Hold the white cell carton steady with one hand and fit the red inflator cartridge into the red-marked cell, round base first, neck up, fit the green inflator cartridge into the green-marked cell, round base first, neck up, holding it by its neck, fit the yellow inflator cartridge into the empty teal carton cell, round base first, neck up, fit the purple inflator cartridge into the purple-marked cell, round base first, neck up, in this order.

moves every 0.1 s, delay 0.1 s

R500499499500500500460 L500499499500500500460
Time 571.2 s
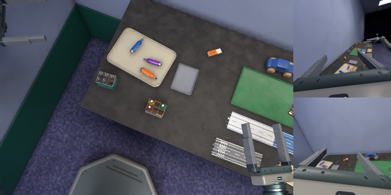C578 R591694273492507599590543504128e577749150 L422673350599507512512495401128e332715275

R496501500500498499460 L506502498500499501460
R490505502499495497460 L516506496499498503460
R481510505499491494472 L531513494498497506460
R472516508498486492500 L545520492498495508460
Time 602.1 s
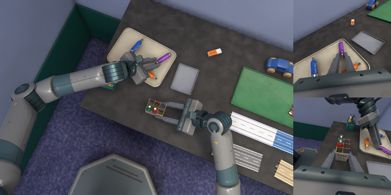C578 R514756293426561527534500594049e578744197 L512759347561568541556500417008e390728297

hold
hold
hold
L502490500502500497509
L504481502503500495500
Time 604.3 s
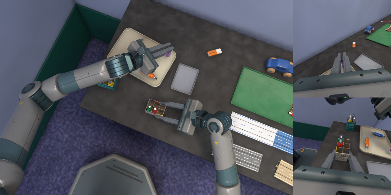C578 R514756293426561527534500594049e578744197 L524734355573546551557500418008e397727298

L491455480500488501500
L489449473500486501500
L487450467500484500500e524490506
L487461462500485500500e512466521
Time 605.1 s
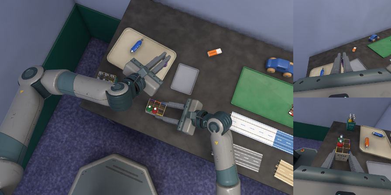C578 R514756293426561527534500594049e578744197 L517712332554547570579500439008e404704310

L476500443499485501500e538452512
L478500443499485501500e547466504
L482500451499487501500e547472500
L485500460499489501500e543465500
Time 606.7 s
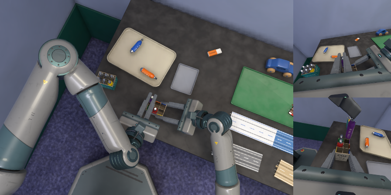C578 R514756293426561527534500594049e577744197 L507722301532549581593500463008e438664311

Re501503502 L500515500e508492497
L500525500e512493495
L499531499e514497494
L499532500e516497493
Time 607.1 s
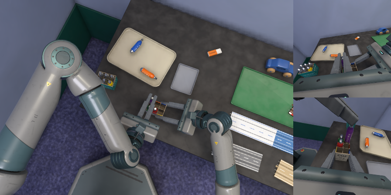C578 R514756293426561527534500594049e577745197 L507731301532548581593500463008e442662310

L499531499e518496492
L498526500
L498521499499500501500
L498512500
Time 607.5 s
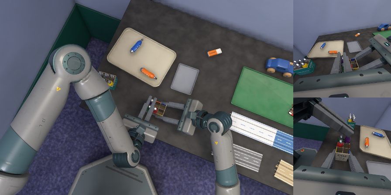C578 R514756293426561527534500594049e577745197 L507739301532549581593500463008e447662308

hold
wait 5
L498500500
hold
hold
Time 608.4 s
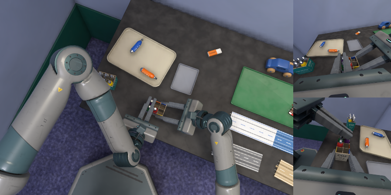C578 R514756293426561527534500594049e577745197 L507740301532549581593500463008e447663308

hold
L499499500500500500510
L499499500500500500509
hold
hold
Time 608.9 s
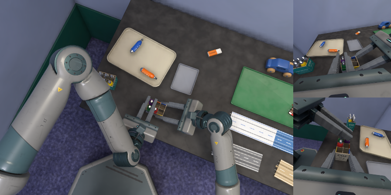C578 R514756293426561527534500594049e577745197 L507740301532549581593500463017e447663308

L499498499
L499491499
R499499499500500500519 L499483499e499484500
L498473497e502471497
R500498499 L496468493501500500540e506463494
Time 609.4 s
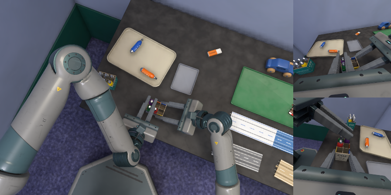C578 R514756293426561527534500594068e577744197 L507736301532549581593500463017e447659308

R507492496 L492465484500500500540e511460488
R517483493 L489465475500500500540e517456484
R528471488 L486464469500500500520e520456480
R536460485 L485466467e523456476
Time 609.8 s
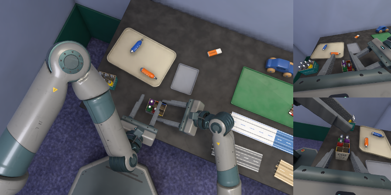C578 R518753292426561527534500594068e581742195 L505726295533549581593500462069e452644303

R539451484 L487472472e518465479
R538449485 L490479479e512477485
R530456487 L493488488500499500500
R522465491
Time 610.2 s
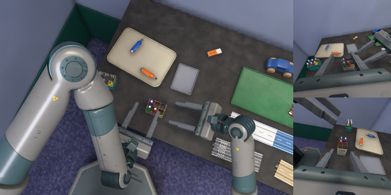C578 R531738287426561527535500594068e590734194 L501717286533549581593501462070e457635297

R512479494
hold
hold
hold
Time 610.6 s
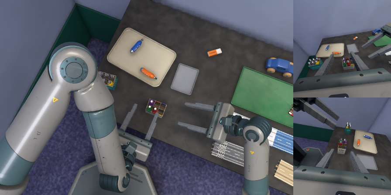C578 R536731285426561527534500594068e592731194 L501716286532549581593501463070e457635297

hold
hold
hold
hold
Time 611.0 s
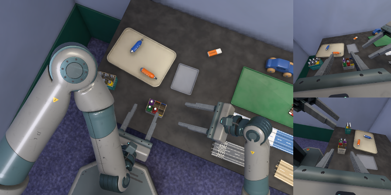C578 R536731285426561527534500594068e592731194 L501716286532549581593501463070e457635297

hold
hold
hold
hold
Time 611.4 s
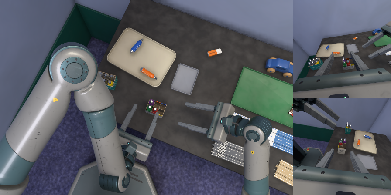C578 R536731285426561527534500594068e592731194 L501716286532549581593501463070e457635297

done
